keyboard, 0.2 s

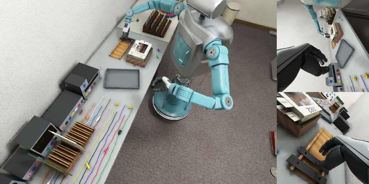R -64 1051 1359, 0 100 0, -41 0 -91, 28, tips 14 26 124, 24 69 125, 7 68 125. L 146 807 578, -68 73 12, 5 21 -98, 14, tips 15 -32 124, 24 -62 125, 6 -62 126. Base. Camera 1110, 4 83 55, 100 -5 0

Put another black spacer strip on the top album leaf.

R> f16 w1 x1
